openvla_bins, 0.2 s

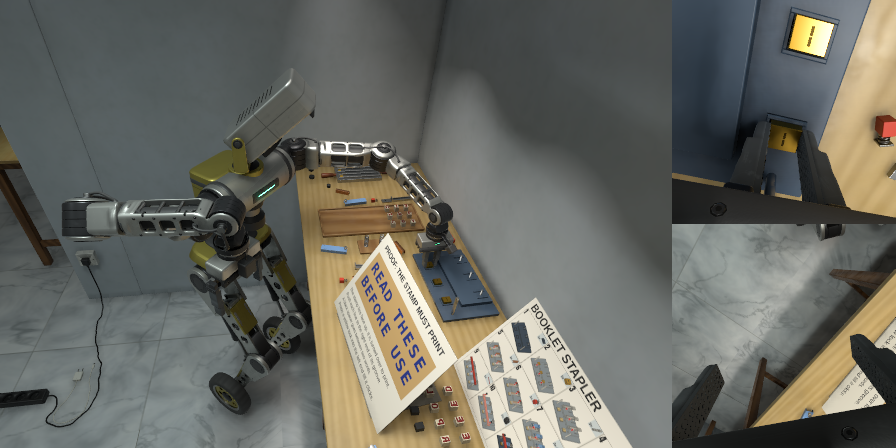R -211 148 900, -4 78 63, 53 -52 67, 110. L 322 132 1414, -2 78 63, -98 10 -15, 25. Base. Camera 1009, 4 -78 -63

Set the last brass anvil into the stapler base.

128 128 128 128 128 128 255 130 127 129 128 128 128 43 128 128 128
